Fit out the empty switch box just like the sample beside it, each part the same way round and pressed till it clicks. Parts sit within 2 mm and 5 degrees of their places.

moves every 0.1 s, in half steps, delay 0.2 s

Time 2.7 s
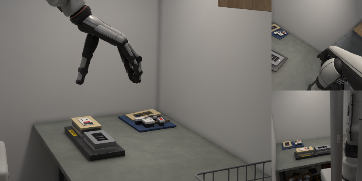C514 R478571583500600500595500530136t521485675i530648677m506649678r482650673l460647646e350512600

hold
R500504500
R500518500e500518500
R498536499e500536500
R498548499e500544500
R500548500e500542500
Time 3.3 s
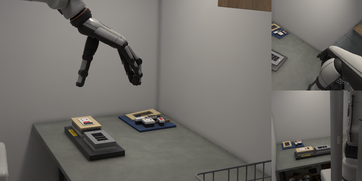C514 R478576583500600500595500530136t521485675i530648677m506649678r482650673l460647646e350516600

R500544500e500540500
R499538502e500540500
R498532499e500540500
R498522499e500538500
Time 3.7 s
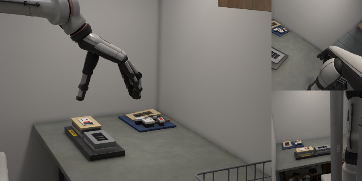C514 R478586583500600501595500530136t521485675i530648677m506649678r482650673l460647646e350525600

R500508500
hold
hold
hold
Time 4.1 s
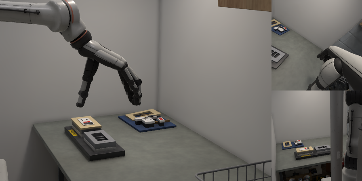C514 R479588583500600500595499530136t521485675i530648677m506649678r482650673l460647646e350530600

hold
hold
Ri498500500m500482499r500493501l500499500
Ri495500500m500444486r500461498l502479508
Ri493500499m502420452r502416467l507436502
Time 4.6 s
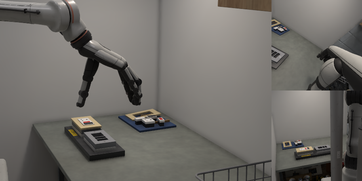C514 R478588583500600500595500530136t521485675i530648677m506645678r482648673l460647646e350530600

Ri494500499m503436432r503418431l510412468
Rm503470445r503452427l507433435
Rr501489459l503474440
Rm500499493r501500490l500500468
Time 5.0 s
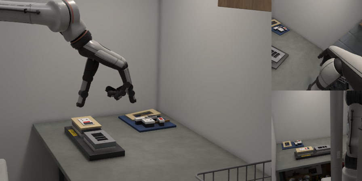C514 R478588583500600500595500530100t521484675i522648676m508564620r485559623l468565634e350530600

Rr501500497l501501494
Rl501500497
hold
Rr500500497
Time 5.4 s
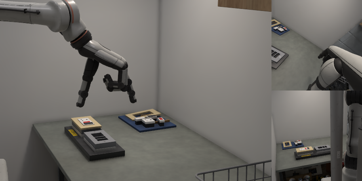C514 R478588583500600500595500530100t521484675i522648676m508562606r486556597l470555587e350530600

hold
Rr500501498
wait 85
R502504511500496500500t500504501i499489502
R505508524498492499500t500509501i499483502
R513516547496486499500t500511501i500482501
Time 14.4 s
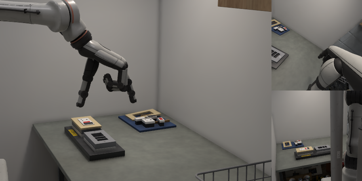C514 R479589583500600500595500530100t521484675i522648676m508562606r486557594l470555585e351530599

R518522570494478498500t500513500i500487500
R522528588495472496500t500512500i500488500
R525528598494468495500t500513500i500486500
R526530603494466495500t500513500i500487500
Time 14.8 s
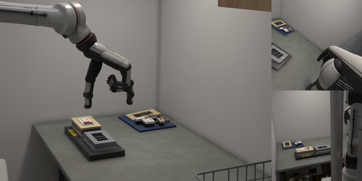C514 R482593595501600497591500542074t522499677i521627678m508562606r486557594l470555585e352529597

R526528603495466494500t500512500i500487500
R526528603498466493500t500511500i500488500
R526528603498468493500t500511500i500488500
R526530603498468493500t500511500i500488500
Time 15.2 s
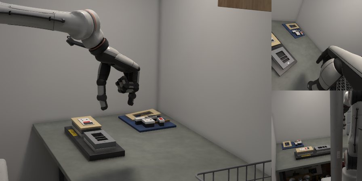C514 R487598614505600492579501561053t522512677i521612678m508562606r486557594l470555585e358529596

R526530603499466492500t500510500i500489500
R526528603499466492500t500510500i500495500
R524528602499466492500t500510500i500496500
R525528601499466492500t500511500
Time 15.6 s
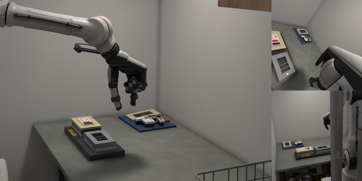C514 R493606640512599490559501581031t522527677i522597678m508562606r486557594l470555585e372529597

R524530602500466490500t500508499i501488498m500500498r500500498l500500498
R525530601500466490500t499500500i500498500m501500500r499500500l500500499
R525528601502466491500t499500500i499500500
R525528601502466491500t501516496i501488496m500500498r500500498l501501499
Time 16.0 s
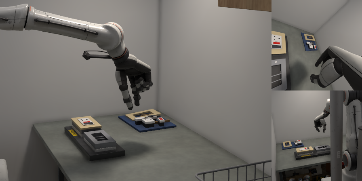C514 R499612662520598491537501593016t522538676i522590677m509562605r486557593l470555584e385532603

R525528601502466491500t500501500i499502500m499500500r500500501l501500501
R524528599503468490500t501505499i501497499m499500500r501500500l501500500
R525528598503468490500t500493502i499510502m500500502r500500501l500500501
R525528598503466490500t500497501i499505501
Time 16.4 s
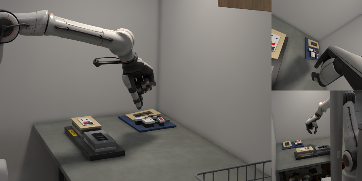C514 R505619685527596495512501599009t522544675i522587676m509562604r486557593l470556584e398538612

R526528599504466491500
R526530599504466491500m499500500
R528528597504466491500
R526528593506468492500i500501500
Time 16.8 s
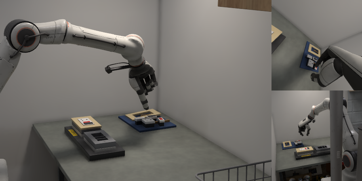C514 R510624704533595502491501600016t521540676i522593678m509562606r486557593l470556584e408546621

R525528583506470492500
R519528566505476494500
R514524545505484494500i500501500
R508516523505490496500m499500500
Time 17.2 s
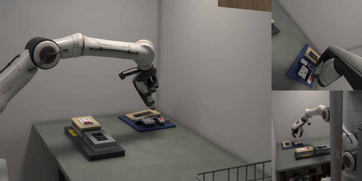C514 R516632728536592513465501594017t521540676i522593678m508562606r486557593l470556584e424567635

R504508508i501501500
hold
hold
Rm499500500
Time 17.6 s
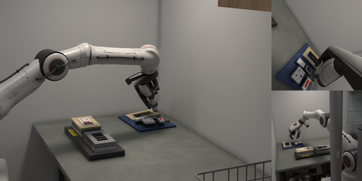C514 R518635733537592516459500591017t521540676i523593678m508562606r486557593l470556584e426572637

R500498497
hold
Ri501500500m499500499
hold
Rm498500500
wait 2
R498496496
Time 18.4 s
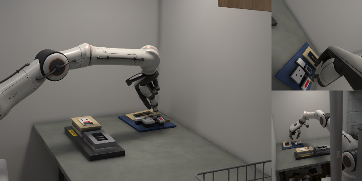C514 R518635733537591517459500591017t521540676i525593678m506562606r486557593l470556584e426572637

R496494495i500501500m499500500
hold
Ri501501500m498500500
hold
hold
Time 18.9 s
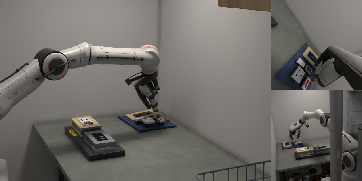C514 R518635733537591517459500591017t521540676i527593678m504562606r486557593l470556584e426571637

R497506500m498500500
R496516502500498500500i500501500
R496526502
R498530499i501500500m498500500
R497528498
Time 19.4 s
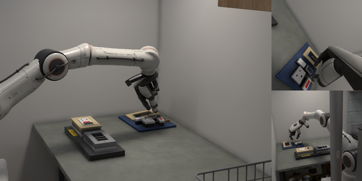C514 R518638733537591517458500591017t521540676i528593678m503562606r486557594l470556584e426572637

R500526497m498500500
R498518499m498500500
R498512499
hold
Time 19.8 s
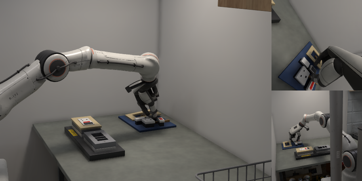C514 R518644733537592517458500591017t521540676i530593678m502562606r486557594l470556584e427573637

R498500496i499500500
hold
hold
hold
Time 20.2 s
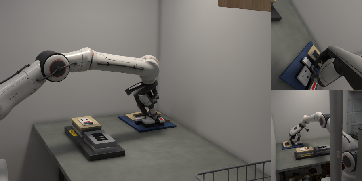C514 R518646733537591517458500591017t521540676i530593678m501562606r486557593l470556584e427573637

Rt500502500i499504500r499500500
Rt500504500i499502500
Rt500504500
Rt500504500i499501500
Rt500503500
Rt500503500
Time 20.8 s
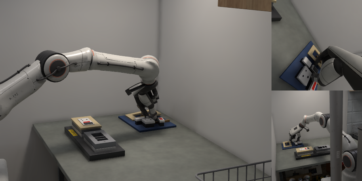C514 R518646733537591517458500591014t522543676i530596678m501561605r485557594l469556584e427573637

Rt500503500i499506500
Rt500503500
Rt500503500i499506500
Rt499503500i499505500m500501500
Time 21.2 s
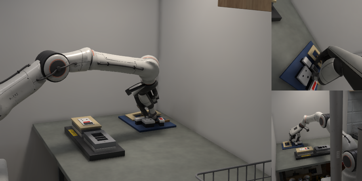C514 R518646733537591517458500591013t522547676i530601678m501561605r485557594l469556584e427573637

Rt499503500i499505500r499500500
Ri499504500
Rt500503500i499504500
Ri499504500
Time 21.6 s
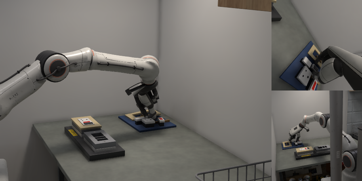C514 R518646733537591517458500591013t521550676i530608678m501562605r484557594l469556585e427573637

Rt500502500
Rt500502500i499503500
Rt500502500
Rt500502500i499502500
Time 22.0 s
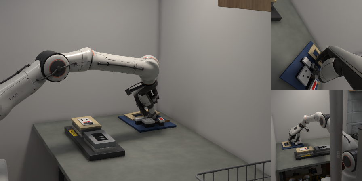C514 R518646733537591517458500591013t521553676i529612678m501562605r484557594l469556585e427573637

Rt500502500
Rt500502500i500502500
Rt500502500i500501500
Rt500502500i499501500
Rt500502500i499501500r501500500
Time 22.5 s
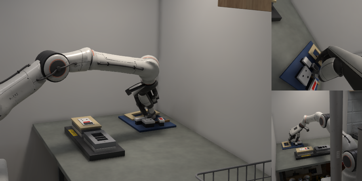C514 R518646733537591517458500591012t522556676i528615678m501562605r484557594l469556585e427573637

Rt500502500
Rt500502500i499501500
Rt499500500
Rt500504498i499493500m500499499r500500499l501500499
Rt502514494i501482498m500499495r500500496l501500496
Rt503524490i502472496
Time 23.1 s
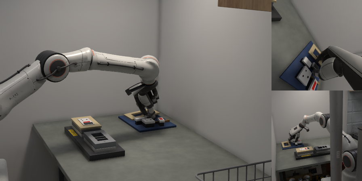C514 R518646733537591517458500591009t521559676i527616678m501562605r485557594l469556584e427573637

Rt499496502i498501500m500500502r500500502l501499501
Rt499493502i497499500m502501503r500500503
Rt501504497i497488498m503501499r500501499l501500500
Rt503519491i500474495m504499495r500500496l501501496
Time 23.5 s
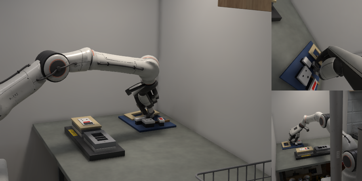C514 R518646733537591517458500591000t521565674i528606678m501561603r485557592l470555583e427573637

Rt503521491i500474495m503499495r500500496
Ri500477495m502500495r500501496l501501496
Rt504520491m502500496r500501496l501501497
Rt504521491i500477494m502500496r500501496l501501497
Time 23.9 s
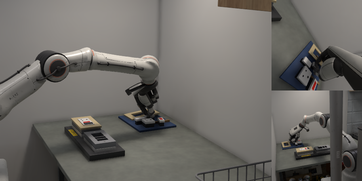C514 R518646733537591517458500591000t521564673i526601678m506561598r485557588l470556580e427573637

Rm502500496r500501496l500501497
Rm501500496r500501496l500501497
R498494499m501501497r500501496l500501497
R498482499m500501498
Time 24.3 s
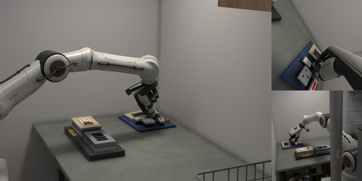C514 R518646733537591517458500591000t521565674i524601677m508561593r486558583l469558575e427573637

R498464496m500502498r500502498l500501498
R498438493
R496420489i501477494m501502498r500502498
R486422472500502500500
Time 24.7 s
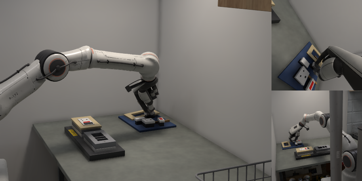C514 R517638733537591517458500591000t521565674i524601677m508563590r486560580l469559573e426571637

R477438453502502501500
R465462432503502502500
R457484416
R452496407500502503500
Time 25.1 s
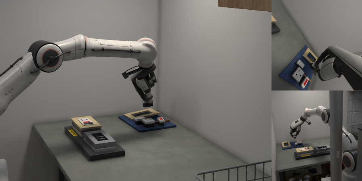C514 R513625724537591518460498591000t521564674i524601677m509564589r486560579l468559572e419559630

R451498402502504504500
R449500400502504504500
R449500400502502504500t503521491r500501500
R449500400500502503500
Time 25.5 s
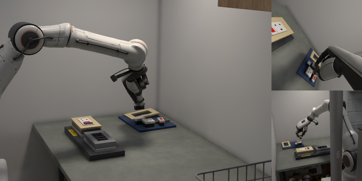C514 R502625704537591519462496592000t521564674i524601677m509564589r486560579l468559572e406543617

R450500399500504503500
R449498400501504506500
R449500400501502506500
R449500400499502504500
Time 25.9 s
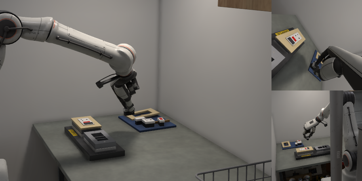C514 R492625683536591521464493593000t520564674i523601677m509564589r486561580l468559572e393535606

R451500402499502504500
R451500402501504506500
R449500400
R453500406500502503500
